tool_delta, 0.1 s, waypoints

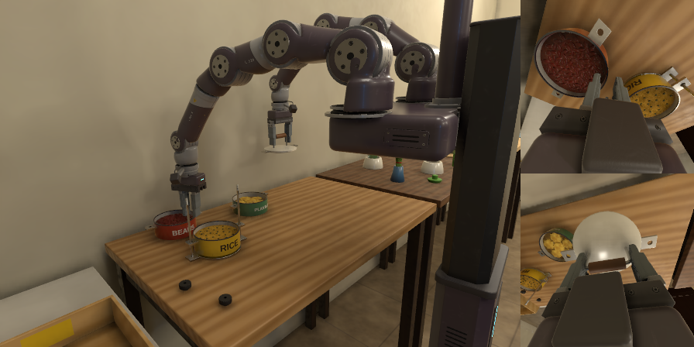R 74 212 1290, 0 100 1, 75 0 66, 77. L -227 367 936, 0 100 0, 94 0 -35, 26. Base. Camera 444, -1 26 97, 100 3 0

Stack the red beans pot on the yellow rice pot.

R500500500500500500490 L500499523501500500500 B500500500
